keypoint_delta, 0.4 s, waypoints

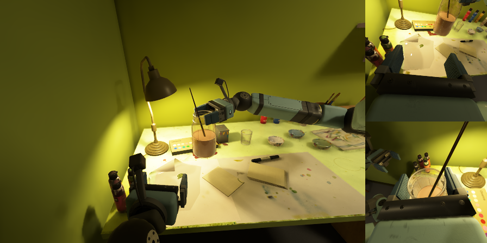R 59 232 566, -93 15 -34, -34 0 94, 75. L -66 300 313, 14 21 97, 99 0 -14, 94. Camera 487, -3 41 91, 100 6 0

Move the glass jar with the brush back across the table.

R563487625467497555509496545 L500500499501499501500499501
